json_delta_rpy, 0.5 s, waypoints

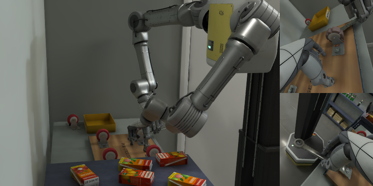R 273 -347 838, -8 -4 -100, -33 95 -1, 12, tips 16 35 134, 26 63 135, 7 63 135, -11 46 60. L 388 -173 832, 0 0 -100, -52 85 0, 50, tips 11 -6 133, 16 -99 134, 7 -47 81, -11 -43 71. Base. Camera 688 1297 1445, -19 -95 -24, -98 19 2

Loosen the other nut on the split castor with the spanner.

{"right": {"position": {"x": -5.8, "y": -1.9, "z": -0.4}, "rotation": {"roll": -0.3, "pitch": -0.1, "yaw": -0.9}, "grip": 0.00, "thumb": {"thumb_x": -3.7, "thumb_y": 27.5, "thumb_z": -10.3}, "index": {"index_x": -2.8, "index_y": -14.0, "index_z": -6.0}, "middle": {"middle_x": -1.6, "middle_y": -13.8, "middle_z": -7.2}, "ring": {"ring_x": 0.0, "ring_y": -0.2, "ring_z": -0.2}}, "left": {"position": {"x": 0.7, "y": 4.2, "z": 4.3}, "rotation": {"roll": -0.2, "pitch": -0.1, "yaw": 0.4}, "grip": 0.35, "thumb": {"thumb_x": 1.0, "thumb_y": -6.9, "thumb_z": 1.0}, "index": {"index_x": 1.1, "index_y": 14.8, "index_z": 1.4}, "middle": {"middle_x": 0.0, "middle_y": 0.0, "middle_z": 0.1}, "ring": {"ring_x": 0.0, "ring_y": 0.2, "ring_z": -0.5}}, "base": {"forward": -0.1, "left": 0.2, "turn_left": 0.0}}
